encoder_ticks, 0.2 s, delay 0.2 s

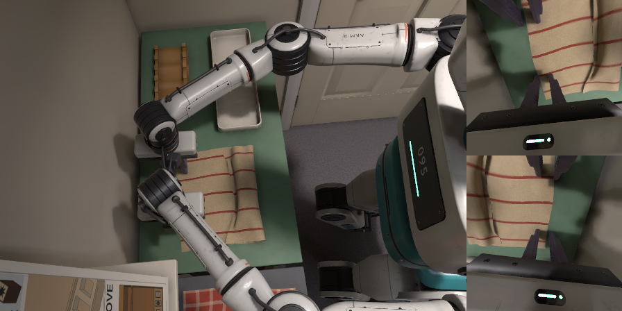R joints 84 6 -84 44 81 -90 -58, 607 -88 793, 0 0 -100, 99 10 0, 25. L joints 88 5 -93 52 90 -85 -38, 581 47 793, 0 0 -100, -99 -10 0, 24. Torso joints 264. Base. Camera 426 236 1674, 4 -38 -92, -100 -4 -3
3000,2119,1097,2551,2974,1027,1386,25,3044,2110,986,2636,3077,1075,1617,24,264,0,0,2048

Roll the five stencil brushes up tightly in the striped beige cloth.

2996,2136,1097,2590,2972,1027,1405,9,3043,2116,984,2659,3073,1074,1634,14,264,0,0,2048
